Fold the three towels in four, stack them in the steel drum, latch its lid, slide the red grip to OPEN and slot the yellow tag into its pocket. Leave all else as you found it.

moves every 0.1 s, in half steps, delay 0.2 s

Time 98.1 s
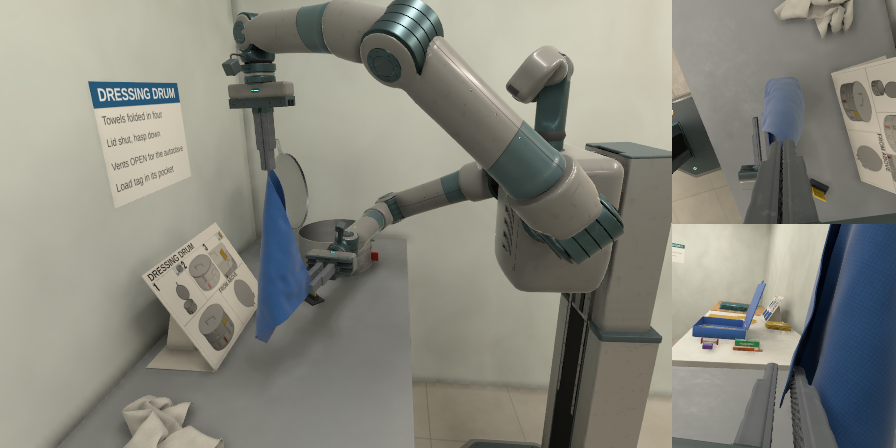C517 R477606473462503408408501538014e547597608 L461535475500600500405500532001e526480420

hold
hold
hold
hold
hold
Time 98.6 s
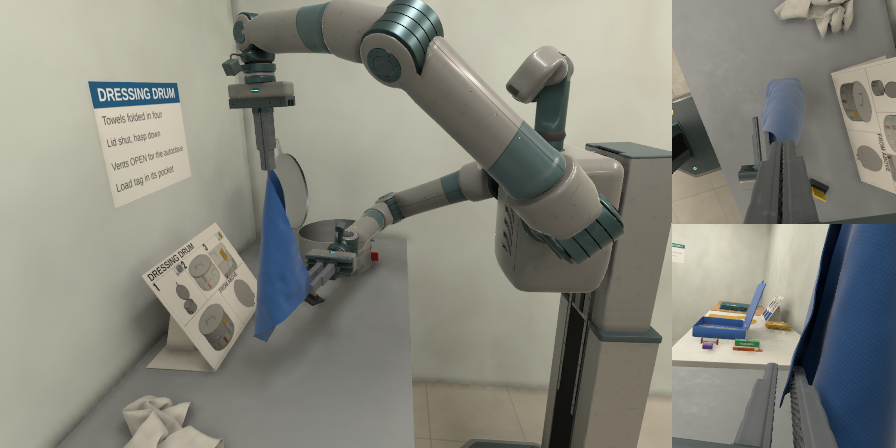C517 R477606473462503408408501538014e547597608 L461535475500600500405500532001e526480420

hold
hold
hold
hold
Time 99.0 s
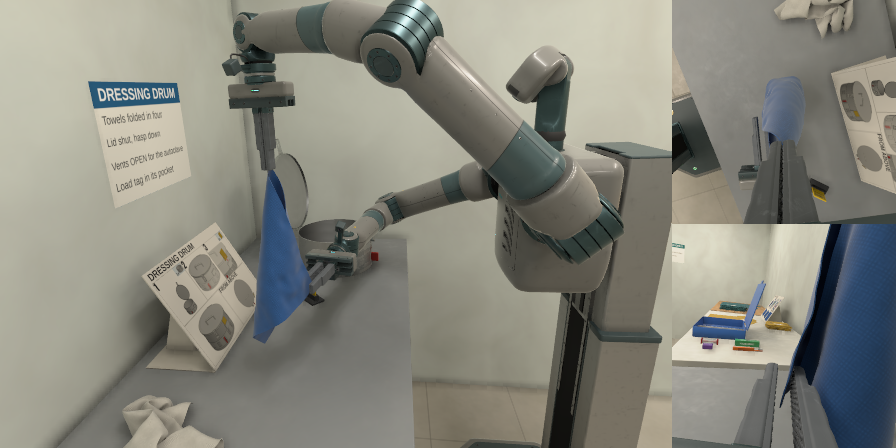C517 R477606473462503408408501538014e547597608 L461535475500600500405500532001e526480420

hold
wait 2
R507498512
R510498521502500501486
R510498521
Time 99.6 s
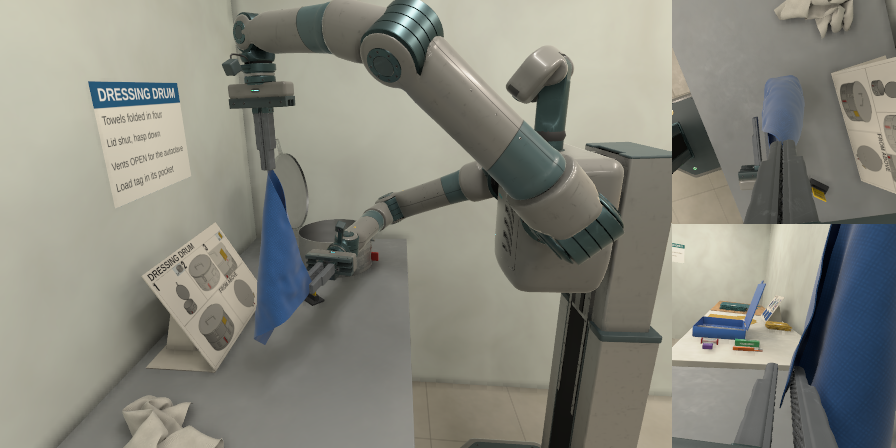C517 R477606473462503408408501538014e547597608 L461535475500600500405500532001e526480420

hold
hold
hold
hold
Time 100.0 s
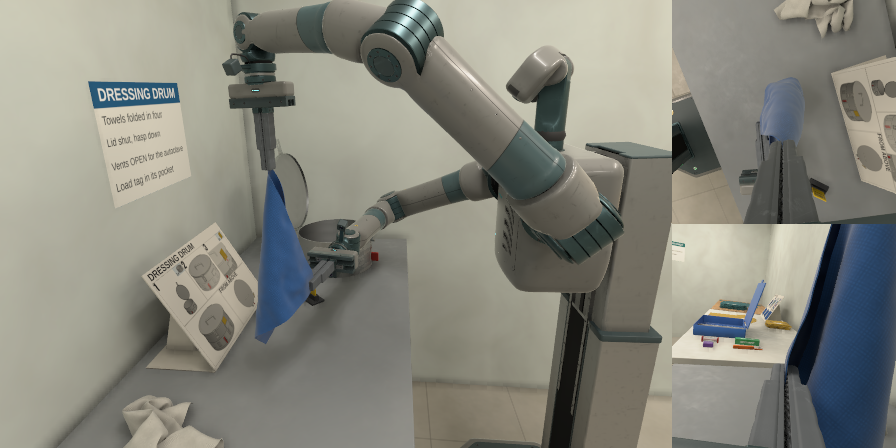C517 R478606476462504408408500538002e549597610 L462535475500600500405500532001e526480420

hold
hold
R500500514508498498500 L498502496501520503500
R495500533517496497500 L491504492501540506500
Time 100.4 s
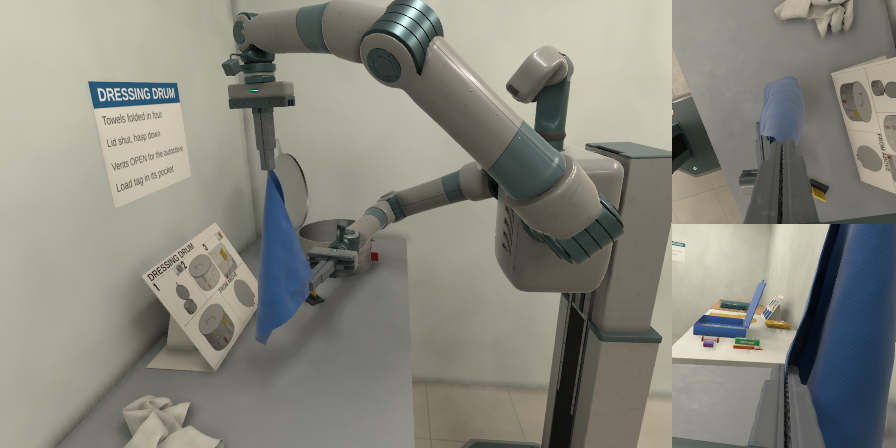C517 R478606476462504408408500538002e549597610 L461535475500600500405501532001e526480420

R492498548523496494500 L486508488503556507500
R490498551527496492500 L484508487503562507500
R491498554530496491500 L484512487503564507500
R490496558530494491500 L484512487501564506500
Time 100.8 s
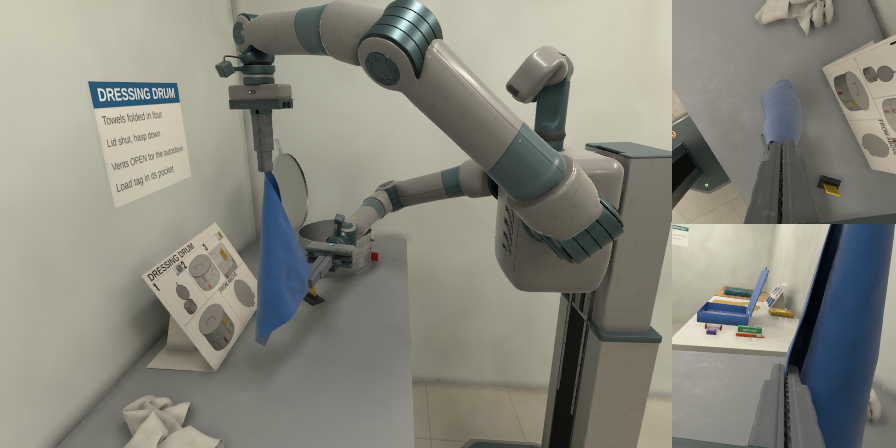C517 R477606481463512408407499537002e547588614 L460536474498600501414498552001e525481418

R488494562529494493500 L484514487500562507500
R488492564529494493500 L485514490502562508500
R487490566529496493500 L485516490503562507500
R489486567529496493500 L485518490503564507500
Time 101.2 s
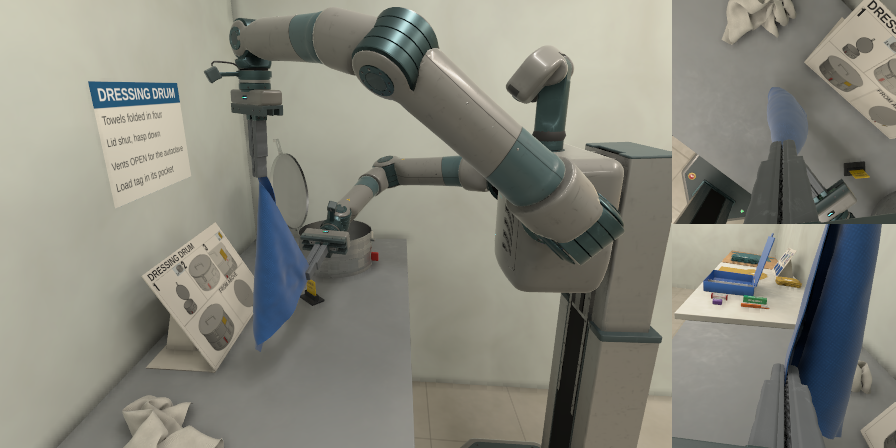C517 R475606491467529410406498534002e546567618 L456538472495600503439495579001e522484413

R486482568529496493500 L484522487501564506500
R485478569529496493500 L484524487501564506500
R483474568530496491500 L483524489503562507500
R482472570530496491500 L484524487503562507500
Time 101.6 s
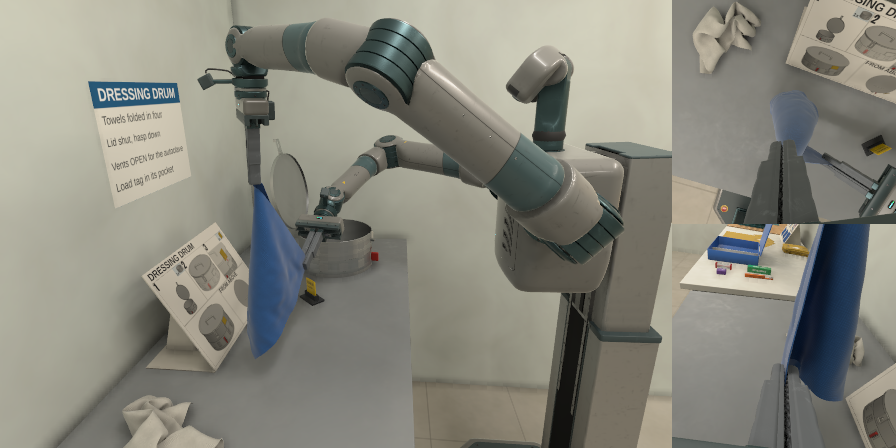C517 R472603504471546416405496531002e547545620 L453542470493600506477492597001e519489407

R482468567529494493500 L486524488503562507500
R481464564529494493500e502426479 L484526487502564508500
R479462560529494493500e496426471 L485528490502564508500
R477458557529496493500 L483530489500564507500
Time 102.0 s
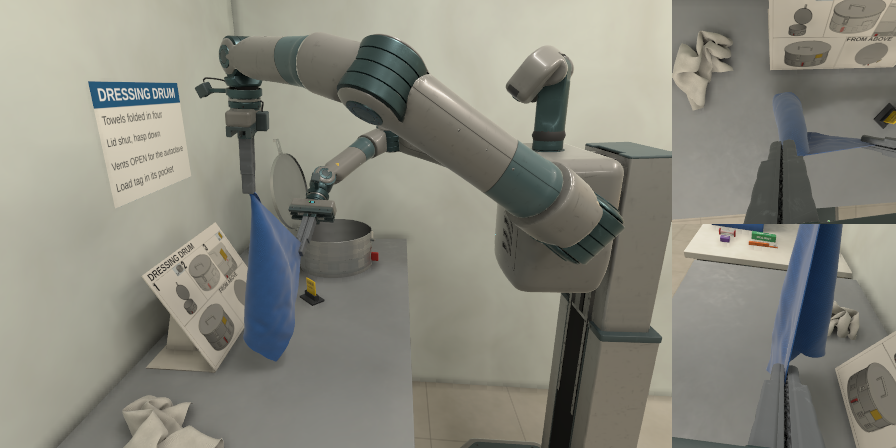C517 R469599515475559423404496528002e549534619 L450546469492599510508491599001e517493404

R474456553529496493500 L484532487501562506500
R475456548529496493500 L484532487501562506500
R473456544529496493500 L484532487503562507500
R473456540529496493500 L484534487503564507500e477538494
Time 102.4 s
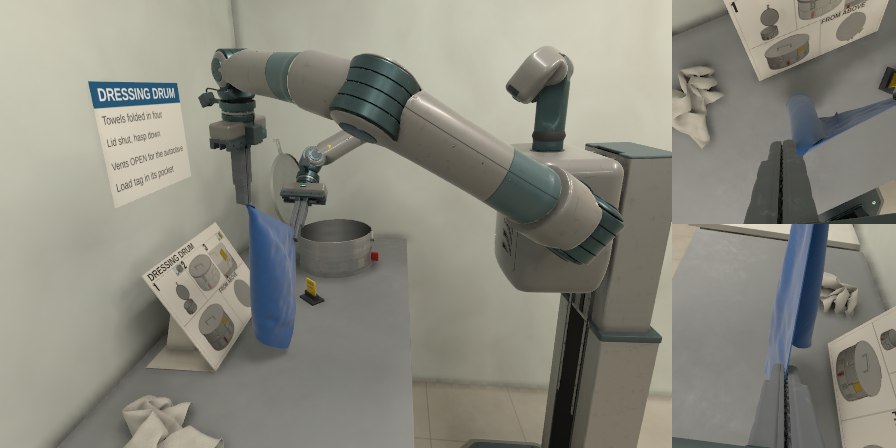C517 R465592524480571433403496525002e549522614 L447552467493599514544491589001e513499400

R472456534529496493500 L484534487503564507500e481536497
R472458527529496493500e467466442 L484536487500564507500
R473460523529496493500e462480441 L486536488500562507500
R471462519529496493500 L484538487500562507500
